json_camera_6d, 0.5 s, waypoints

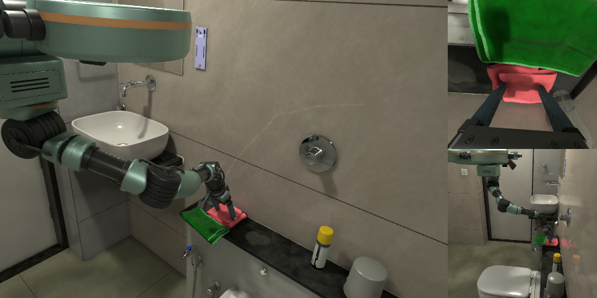R 6 241 1140, 21 71 67, -75 -32 58, 70. Camera 1293, 7 -91 -42
{"arm": {"position": [0.006, 0.241, 1.140], "rotation": [-0.627, 0.628, -0.460, -0.749, -0.324, 0.578], "gripper": 0.070}}

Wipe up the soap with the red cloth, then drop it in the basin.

{"arm": {"position": [0.006, 0.246, 1.142], "rotation": [-0.629, 0.627, -0.460, -0.748, -0.326, 0.578], "gripper": 0.070}}
